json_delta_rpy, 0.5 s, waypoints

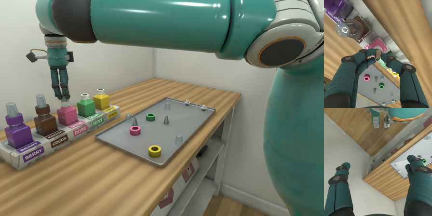R 293 -83 1162, 0 0 -100, 0 100 0, 126, tips 0 -75 146, 12 74 147, -12 74 147. L 445 631 948, 0 0 -100, 100 -5 0, 10, tips 0 15 145, 12 -13 147, -12 -11 147. Base. Camera -246 528 1170, 87 -30 -39, -31 -95 3

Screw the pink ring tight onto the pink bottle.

{"right": {"position": {"x": -0.2, "y": -0.2, "z": 0.2}}, "left": {"position": {"x": -3.7, "y": -13.9, "z": 34.4}, "rotation": {"roll": 0.0, "pitch": -0.2, "yaw": 5.1}, "grip": 0.36, "thumb": {"thumb_x": 0.0, "thumb_y": 16.6, "thumb_z": 0.0}, "index": {"index_x": 0.0, "index_y": -17.1, "index_z": 0.0}, "middle": {"middle_x": 0.0, "middle_y": -18.7, "middle_z": 0.0}}}
